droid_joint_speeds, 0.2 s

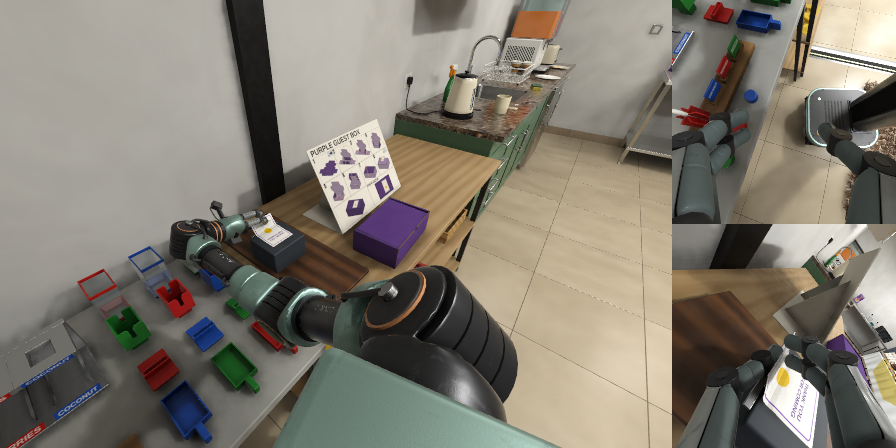R joints 42 17 54 -57 -89 123, 587 -607 918, -10 -93 -35, -68 -19 71, 0, tips 0 -9 146, 12 8 147, -12 8 147. L joints -1 49 136 84 -90 42, 357 187 931, 6 -59 -80, -100 0 -7, 71, tips 0 45 145, 12 -44 147, -12 -43 147. Torso joints 651. Base. Head -65 37. Camera 91 -79 1427, 34 -72 -60, -91 -42 0

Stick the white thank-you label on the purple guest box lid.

[-0.20, 0.07, 0.60, 0.08, -0.25, -0.34, 1.00, 0.000, -0.005, -0.003, 0.000, 0.005, -0.003, 0.000, 0.006, -0.005, 0.00, -0.01, 0.00, -0.01, -0.01, 0.00, 0.43, 0.000, 0.000, 0.000, 0.000, 0.000, 0.000, 0.000, 0.000, 0.000, 0.000, 0.000, 0.000, 0.00, 0.00, 0.00]
